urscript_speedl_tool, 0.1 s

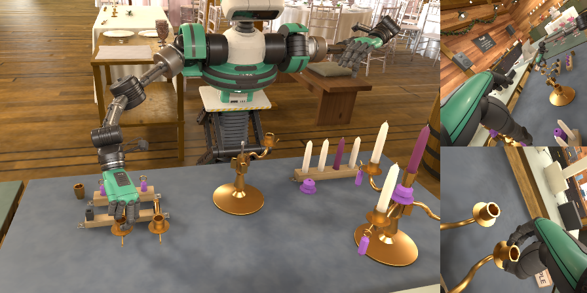R -225 620 701, -20 97 -14, 68 3 -73, 24, tips 15 23 125, 24 62 125, 7 62 126, -9 40 58, -21 39 53. L 431 323 1128, -37 87 -34, 63 50 59, 96, tips 15 12 123, 21 -106 124, 4 -106 125, -13 -107 122, -28 -104 102. Base. Camera 716, 2 49 87, 100 -4 0

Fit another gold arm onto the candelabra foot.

speedl(in_tool([-0.017, 0.002, -0.129, 0.00, 0.00, 0.00]), a=5) # right
rq_move(231) # right
set_thumb([0.000, 0.000, 0.000]) # right
set_index([0.000, 0.000, 0.000]) # right
set_middle([0.000, 0.000, 0.000]) # right
set_ring([0.000, 0.000, 0.000]) # right
set_little([0.000, 0.000, 0.000]) # right
speedl(in_tool([0.000, 0.000, 0.000, 0.00, 0.00, 0.00]), a=5) # left
rq_move(0) # left
set_thumb([0.000, 0.000, 0.000]) # left
set_index([0.000, 0.000, 0.000]) # left
set_middle([0.000, 0.000, 0.000]) # left
set_ring([0.000, 0.000, 0.000]) # left
set_little([0.000, 0.000, 0.000]) # left
set_base([0.000, 0.000, 0.00])
